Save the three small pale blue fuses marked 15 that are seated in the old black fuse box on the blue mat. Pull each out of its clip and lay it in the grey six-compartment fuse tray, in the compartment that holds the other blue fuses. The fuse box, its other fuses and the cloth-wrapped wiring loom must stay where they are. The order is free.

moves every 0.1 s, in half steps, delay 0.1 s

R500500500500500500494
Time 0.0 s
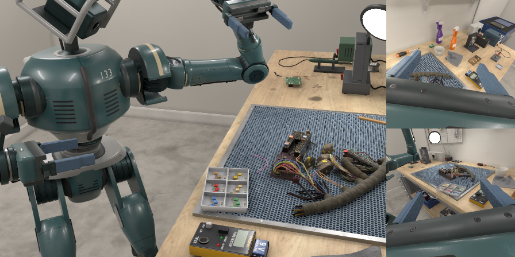C525 R442601456588507547548486413110e361650472 L542560524542530414409505458110e542606605

R508504506 L500502500502502499500
R524508515501502502487 L501504502508506499492
R545516529501504504500 L501508504515514499500
R564522540500506506483 L501510504520520498486
R577526548500506506500 L502514506524522496500
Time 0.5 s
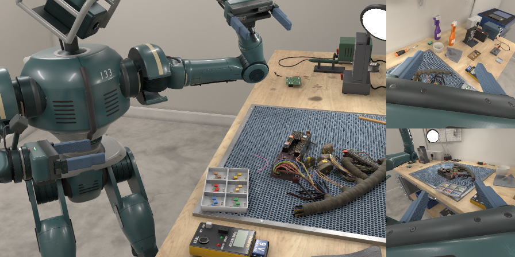C525 R449603460589509545546487412088e363651473 L542561524536536414407509465098e542606604

R582528551502506506482 L502516506526524496494
R583530553502508506500e542518518 L502516506528524497500
R585530552500508506482 L504516505528524497494
R585528554500508506500e528506508 L502516506527524498500e503482484
R585528554500508506482e547508516 L503516508527524498494e500478494
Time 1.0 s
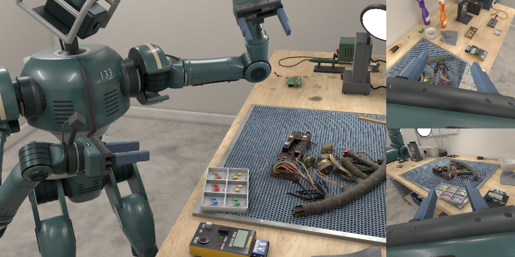C525 R471611474591514540541491409052e372655477 L542565525518556419402518490084e543603599

R583530553501508508500e556510523 L501514510528524495500e501476491
R585530552503506508487e556508523 L503516508528524497494e501478485
R582528551502506506500e553502520 L505520509527522498500e501482489
R583530553500508506494e556502523 L508526512524522496497e500486500
R585530554501508508500e558498527 L513548515520518498500e495498535
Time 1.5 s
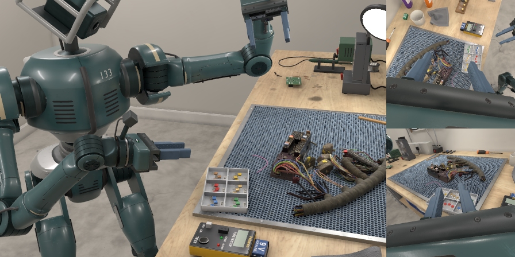C525 R494619488592519534536494407026e386657482 L543569528504574433403520516069e543598596

R585530552501508508494e561496530 L518580517516512499497e487514576
R585528552500508506500 L523600520512510498500
R585530552502508506494 L523606520510510499497
R585530552503508508500 L523604520510510499500
R583530553501508508496e558478527 L523604520510510499497
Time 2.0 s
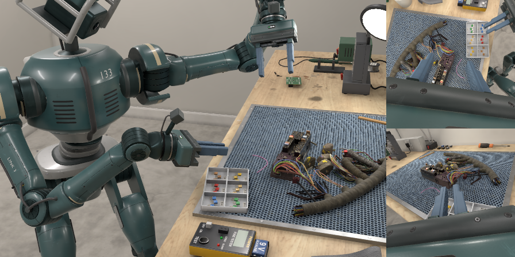C525 R517627502593525528530497405012e402655490 L548593532498582443406518530063e539600614

R583530553501508508500e551462508 L523604520510510499500
R585532552501508508494e550448498 L525604519510508499500
R580530549500506506500e551442500 L523598518510508499500
R571528544502506506500e549444509 L523590518510508499500
R549520528501506504500e535448499 L515564512508506497500
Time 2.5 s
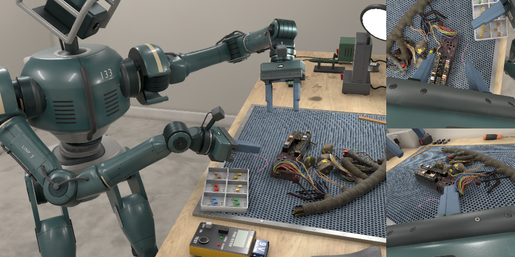C525 R538635517592531523524499403000e417645494 L555620537494587451410516539060e531598629

R523510511e516452478 L506528506504502499497
Re500452462 L500504500
R499500496501500502500e498450463 L499498498500500500500
R499500498e500448468
R503504501e504454480 L501504502
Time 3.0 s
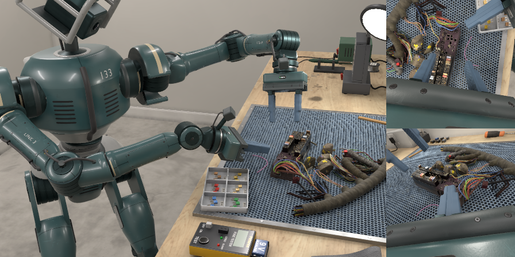C525 R543636519592532521522499402000e421632489 L556626539494588454410516542057e530597631

R513506506e510472499 L503516503502502499500
R516506510501502502500 L506524504
R511504509
hold
hold
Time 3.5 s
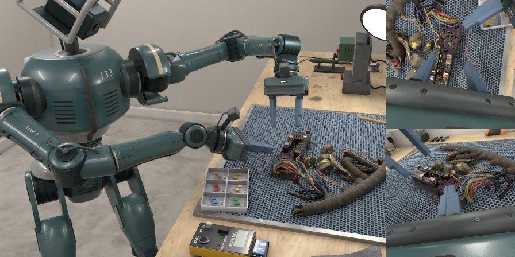C525 R546637521592533520521500402000e423626488 L557629539494589454411516543057e530597631

hold
R514514497 L499510492500500500485
R526528496501500497500 L498520482500500500466
R522532497 L499528477
R510528499 L498530475500500500479
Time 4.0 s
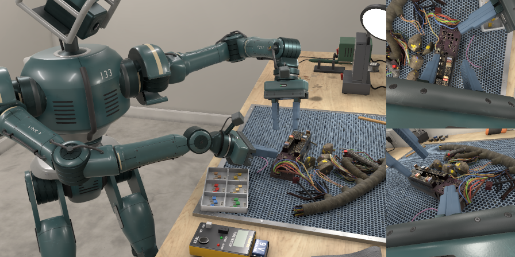C525 R549641520593532520521500402000e425626490 L557632537494589454411516542038e531597630

R502522499 L498528482
R500520500 L499526492
R499522498 L499522498
R499530496 L502516499
R500538494 L504514499
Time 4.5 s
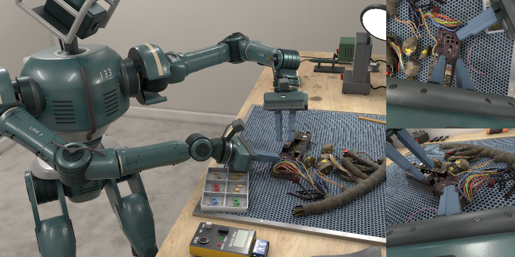C525 R550644521593529521522500402000e426628492 L556638534494589454411516543021e532598629

R500544494 L504512499
R500546494
hold
hold
hold
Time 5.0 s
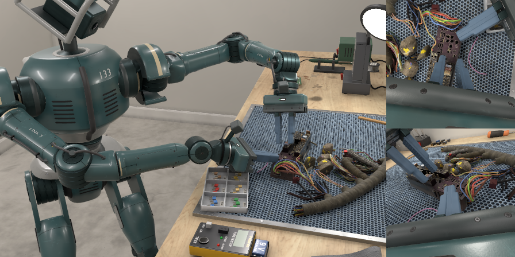C525 R550644521594525522522500403000e425629493 L556640534494589454411516542021e532598629

hold
L506504498
L508504497
L508504497
L506504498
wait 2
L504506499501500502497
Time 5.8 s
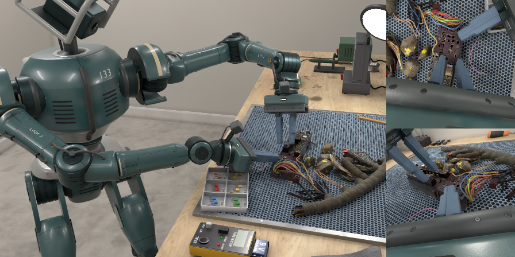C525 R550644521594525522522500403000e425630493 L557640534494589454411516542021e532598628

L503510497500500500493
hold
hold
L504504501501500502500
L504504499501500502486
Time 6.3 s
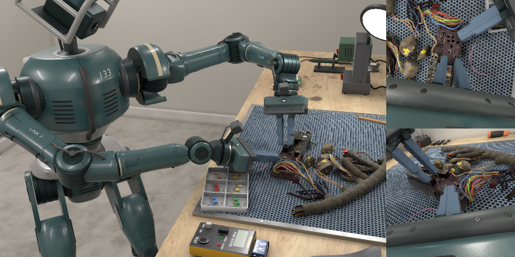C525 R550644521594525522522500403000e425630493 L556641534494589454411516542014e532598628

hold
hold
hold
L504502499
L503498497
L503494497
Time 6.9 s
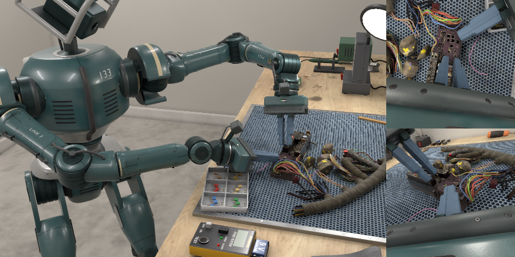C525 R550644521594525522522500403000e425630493 L556641534494589454411516543010e532598628

L505490496
L505484496
L505480496
L504478494
L503484497
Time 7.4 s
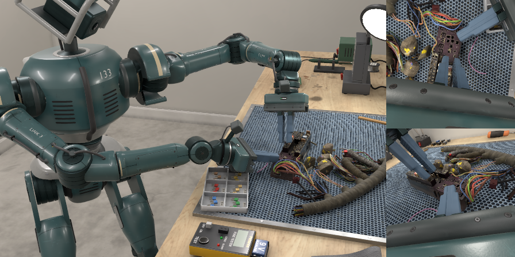C525 R550644521594525522522500403000e425630493 L556638533494589455411516543010e532598628

L504492499
L504498499
hold
hold
hold
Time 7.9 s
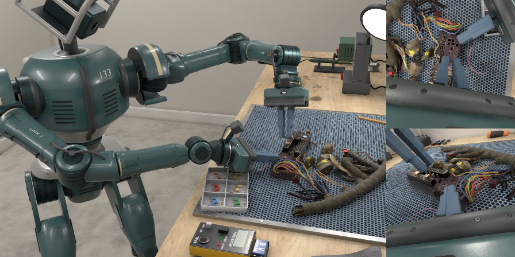C525 R550644521594525522522500403000e425630493 L556635533494589454411516542010e533598627

hold
hold
L504506499
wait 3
R501520489 L501500497
R498494488 L500494494
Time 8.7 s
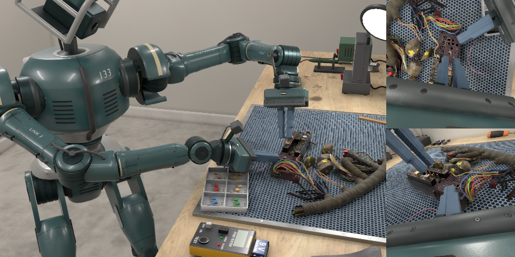C525 R550644521594525522522500403000e425630493 L556635533494589454411516542010e533598627

R485474486 L497488492
R467460484e477482461 L493486492
R441470467e453494442 L489488493
R423488452 L488492489
R413496442 L477496476503494497500
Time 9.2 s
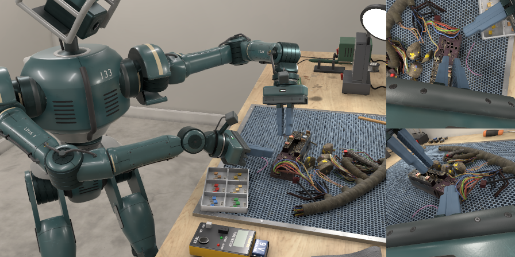C525 R543638517593531520521500402000e420627485 L555632532494589454411515542010e533599626

R410496444 L464498461506488494500
R409494442 L447504448510482492500
R411496441500498500513e410490444 L434510435512478492500
R412494443e407482449 L428512429512476492500e534532400
R410492444500500500534e406482457 L428510429512476492500
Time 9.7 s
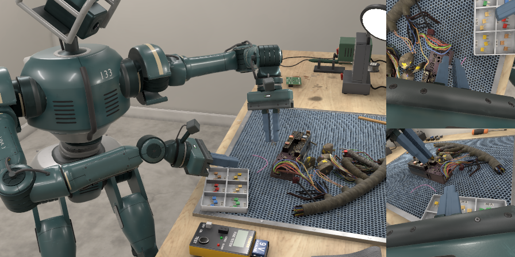C525 R519636501593531520521500402002e397629468 L544632520504592461407518533010e539604614

R410488444e403476463 L426510430511476490500
R410488444500500500539 L426512430512476492500
R410488444 L429518433510480492500
R410486444500498500540 L432524436507484496500
R410486444500498500536 L436530439
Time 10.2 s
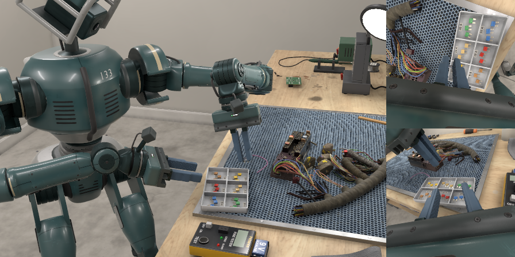C525 R495633486593531520521500402047e372623459 L524635502518595473404523515010e544610581

R412486445500500500540 L441534444
R417488447500500500537 L453530454500500500500
R427488452500500500536 L466522467
R446492465 L482512483
R465496478 L494506496
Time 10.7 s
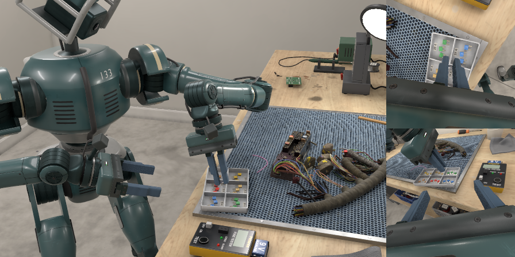C525 R473629472593531520521500402092e347618460 L511643489521595475404524512010e539614562

R482498491
R495500497
hold
hold
hold
hold
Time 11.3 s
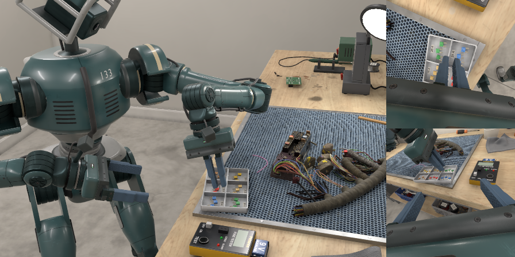C525 R468629469593532520521500402110e342619461 L510643488520595475404524512010e539615561

R500500500 L498498501
L496496501
hold
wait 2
L500518500
L499534498
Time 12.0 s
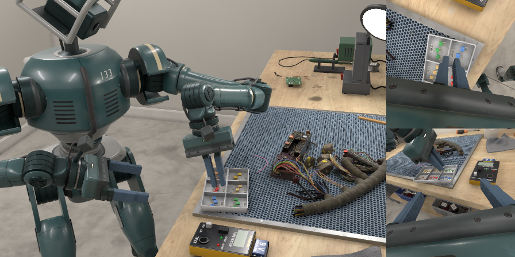C525 R468629470593532520521500402110e342619461 L509643488520595475404524512010e539615561

L499536498500498500500
L500526500
L500516500
L500510500
L500506500
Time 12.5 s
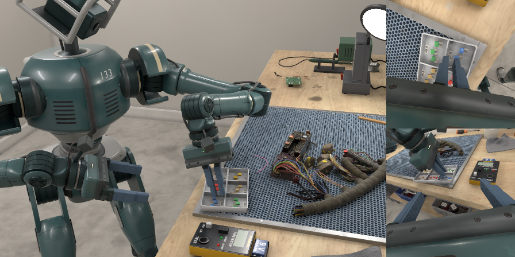C525 R468629469593532520521500402110e342619461 L509650488521595475404524511010e539618562

hold
hold
L500500500
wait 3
L500500500500500500510
L500500500500500500506
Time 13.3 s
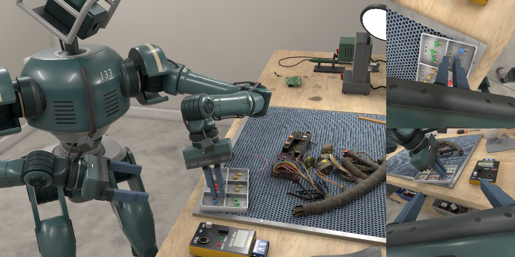C525 R468629469593532520521500402110e342619461 L509650488521595475404524511010e539618562

hold
hold
L503494501
L509476508
L518454515498500501505
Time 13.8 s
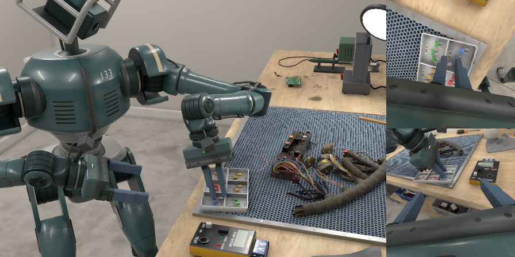C525 R468629469593532520521500402110e342619461 L509649488521595475404524511016e539618562

L525436525e512462523
L538434538502502499500e519450544
L556454553504506501500
L568476566508510504500
L575492572508512504500
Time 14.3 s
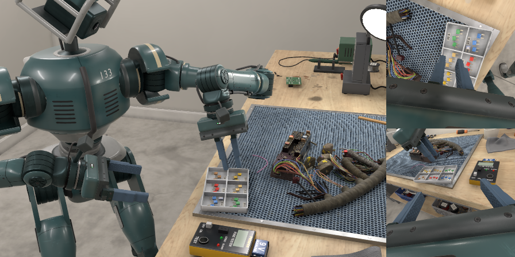C525 R468629469593531520521500402110e342619461 L520635498519595476404523514021e542609572

L576496572508512504500
L575498572508510504500
L575500572508510504500
L575500572508512504500
L576498572508512504500
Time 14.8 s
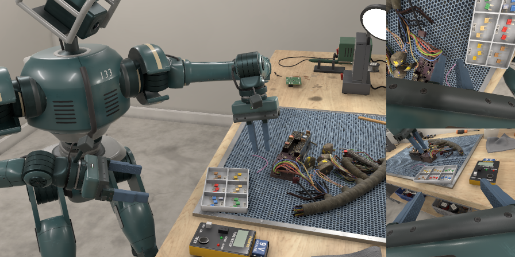C525 R468629469593532520521500402110e342619461 L540635518513597481405518526021e543606597

L576500572508510504500
L575500572508510504500
L575498572508510504500
L574498570507512502500
L573498568507512502500
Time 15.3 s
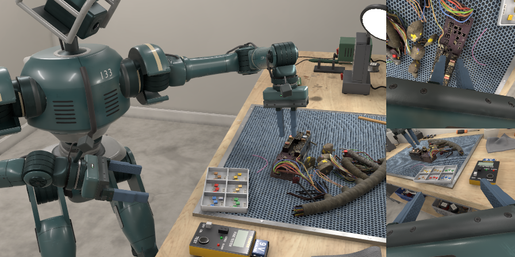C525 R468629470593532520521500402110e342619461 L560634537507599486407512536021e540603613

L565504563507510502500
L547514548507506502500
L530524528504504501500
L514530510
L503530503
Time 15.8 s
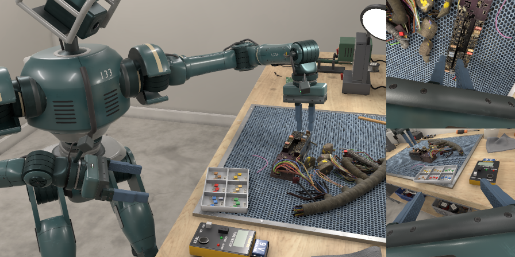C525 R468629469593532520521500402110e342619461 L573638549505599490410509543021e537602619

L500524500
L500514500
hold
L500502500
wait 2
L499502498500500500497
